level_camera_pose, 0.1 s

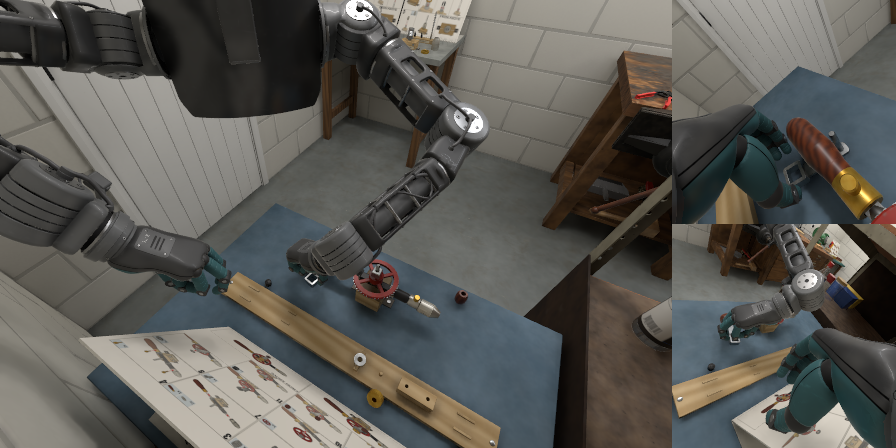R -217 422 256, 0 100 0, 100 0 5, 42, tips 15 18 124, 24 76 125, 6 76 125, -10 40 66. L -50 579 382, 0 100 1, 73 0 -68, 41, tips 15 -19 125, 23 -75 126, 6 -75 126, -10 -40 66. Base. Camera 614, 1 73 68, 100 -1 0
R446606314500600500600500505042t500500500i500500500m500500500r500500500 L488645345500600501573500432041t500500500i500500500m500500500r500500500 B500500500

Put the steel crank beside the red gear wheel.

R446605314500600500600500505042r500501500 L487645346500600501573500432042
